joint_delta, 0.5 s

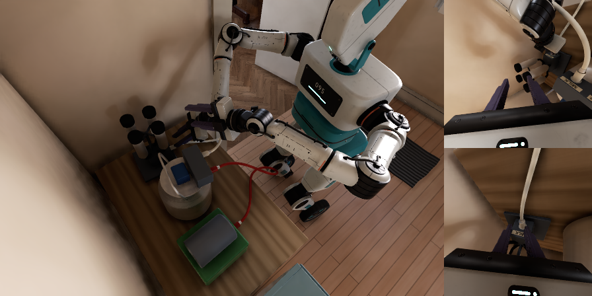R joints 105 24 -128 90 -126 63 -91, 657 -215 82, 64 -29 -71, 18 96 -22, 34. L joints 109 27 -97 89 95 -28 92, 608 -87 355, 51 -75 -42, -8 45 -89, 51. Torso joints 268. Base. Camera 775 473 1023, -25 -50 -83, -90 44 1

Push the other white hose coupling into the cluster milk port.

R421463459555222676826504 L569613482676455488611507 B500500500
